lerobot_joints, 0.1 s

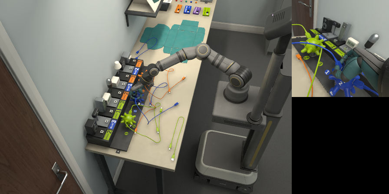R joints 26 70 64 69 -45 29 13, 649 187 98, -7 41 -91, 95 30 6, 4, tips 19 28 91, 15 51 92, 6 38 53. Torso joints 575. Base. Camera 177 1245 1491, 23 -60 -77, -96 -28 -7
{"j1.pos": 26.0, "j2.pos": 69.7, "j3.pos": 63.6, "j4.pos": 69.1, "j5.pos": -44.7, "j6.pos": 29.3, "j7.pos": 13.4, "grip.pos": 5, "thumb_x.pos": 18.5, "thumb_y.pos": 28.0, "thumb_z.pos": 91.3, "index_x.pos": 15.0, "index_y.pos": 51.3, "index_z.pos": 92.1, "middle_x.pos": 5.6, "middle_y.pos": 37.5, "middle_z.pos": 52.6, "t1.pos": 574.9, "forward.pos": 0.0, "left.pos": 0.0, "turn_left.pos": 0.0}

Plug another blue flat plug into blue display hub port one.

{"j1.pos": 26.3, "j2.pos": 69.9, "j3.pos": 63.6, "j4.pos": 69.3, "j5.pos": -44.7, "j6.pos": 29.3, "j7.pos": 13.1, "grip.pos": 0, "thumb_x.pos": 16.6, "thumb_y.pos": 52.0, "thumb_z.pos": 73.3, "index_x.pos": 21.0, "index_y.pos": 26.1, "index_z.pos": 71.1, "middle_x.pos": 5.5, "middle_y.pos": 37.5, "middle_z.pos": 52.5, "t1.pos": 574.6, "forward.pos": -0.1, "left.pos": 0.0, "turn_left.pos": 0.0}
